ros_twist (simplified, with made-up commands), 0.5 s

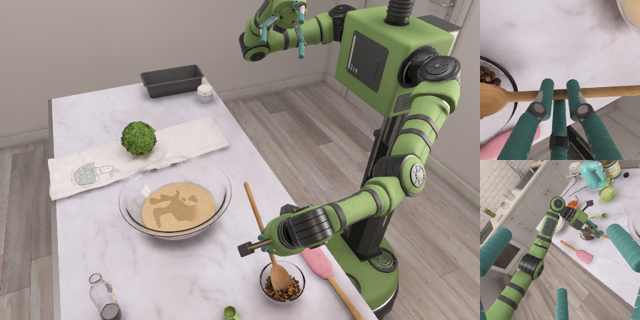R 436 75 454, 44 84 -32, 86 -49 -11, 102. L 589 320 82, 8 -55 -83, 47 -71 52, 17. Camera 855 798 794, -29 -71 -64, -92 38 0

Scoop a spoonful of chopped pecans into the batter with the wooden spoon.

right_twist: {linear: {x: 0.000, y: 0.000, z: 0.000}, angular: {x: 0.00, y: 0.00, z: 0.00}}
right_gripper: {position: 0.102}
left_twist: {linear: {x: -0.002, y: -0.036, z: -0.010}, angular: {x: 0.36, y: 0.00, z: 0.00}}
left_gripper: {position: 0.001}
